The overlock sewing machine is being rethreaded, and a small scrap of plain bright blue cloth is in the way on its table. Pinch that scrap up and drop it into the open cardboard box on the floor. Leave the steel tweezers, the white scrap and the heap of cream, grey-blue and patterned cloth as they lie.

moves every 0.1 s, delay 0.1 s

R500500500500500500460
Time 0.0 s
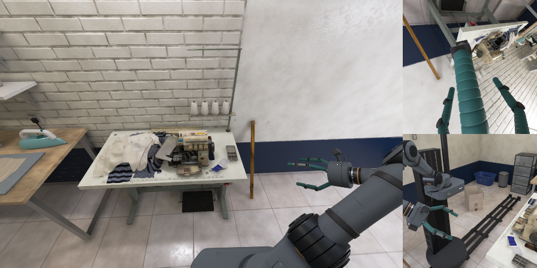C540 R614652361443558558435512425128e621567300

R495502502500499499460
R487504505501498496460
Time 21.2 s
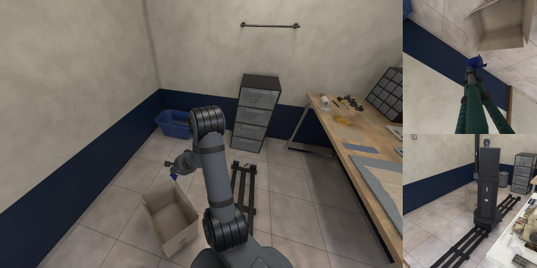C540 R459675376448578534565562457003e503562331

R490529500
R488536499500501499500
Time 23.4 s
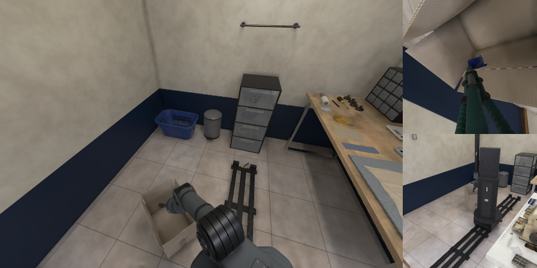C540 R437778375455581538561559447003e481663331

hold
hold
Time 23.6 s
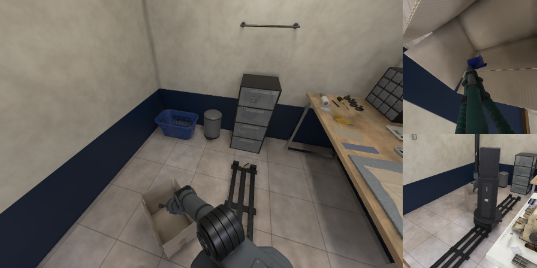C540 R437779375455581538561559447003e482664330

hold
hold
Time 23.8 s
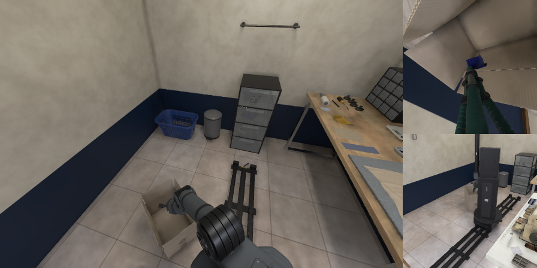C540 R437779375455581538561559447003e482664330

hold
hold
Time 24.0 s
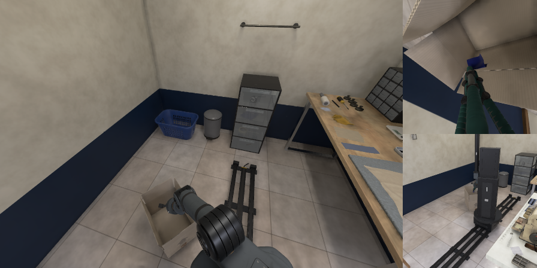C540 R437779375455581538561559447003e482664330

R500501500500500500535
hold
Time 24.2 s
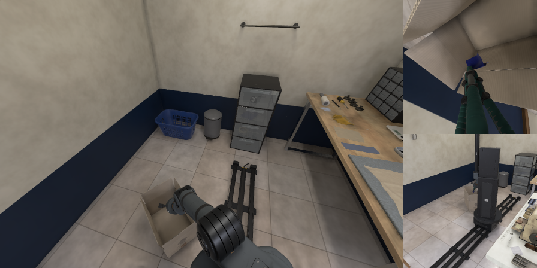C540 R437779375455581538561559447003e482664330

R500500500
hold
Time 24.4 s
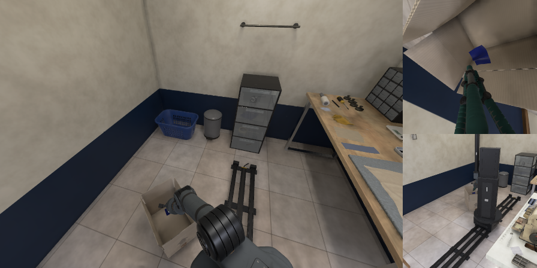C540 R437779375455581538561559447012e482664330

hold
hold
